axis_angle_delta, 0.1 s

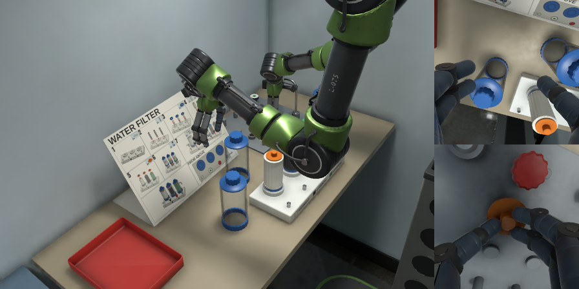R 584 -305 843, -2 4 -100, -42 91 5, 10, tips 0 -14 146, 12 14 147, -12 11 147. L 486 170 1065, 4 9 -100, 17 -98 -8, 66, tips 0 42 146, 12 -41 147, -12 -41 147. Base. Camera -190 897 1774, 53 -59 -60, -77 -63 -6

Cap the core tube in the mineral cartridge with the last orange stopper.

right position: 0.0 0.0 0.0; gripper: 0.0; thumb: 0.0 0.8 -0.3; index: 0.0 -0.2 -0.2; middle: 0.0 -0.5 -0.2
left position: 0.0 0.0 0.0; gripper: 6.6; thumb: 0.0 0.0 0.0; index: 0.0 -0.1 0.0; middle: 0.0 0.0 0.0
base: 0.0 0.0 0.0
